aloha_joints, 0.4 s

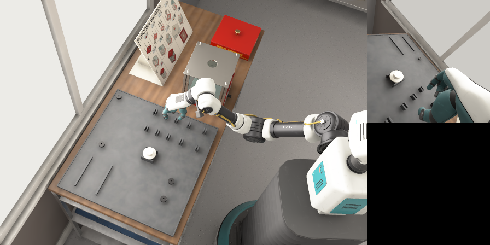R joints 39 19 98 20 -95 3, 587 -334 204, 5 2 -100, 100 -1 5, 27, tips 15 17 124, 16 75 125, 6 43 73, -10 41 65, -21 39 59. Torso joints 342. Base. Camera 641 518 1583, -6 -51 -86, -100 -1 8
[0.689, 0.336, 1.707, 0.346, -1.652, 0.060, 0.28, 0.015, 0.017, 0.124, 0.016, 0.075, 0.125, 0.006, 0.043, 0.073, -0.010, 0.041, 0.065, -0.021, 0.039, 0.059, 0.342, 0.000, 0.000, 0.000]

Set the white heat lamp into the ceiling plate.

[0.772, 0.133, 1.401, 0.180, -1.471, -0.090, 0.34, 0.015, 0.013, 0.124, 0.015, 0.080, 0.125, 0.006, 0.043, 0.074, -0.010, 0.041, 0.066, -0.021, 0.039, 0.060, 0.342, 0.000, 0.000, 0.000]
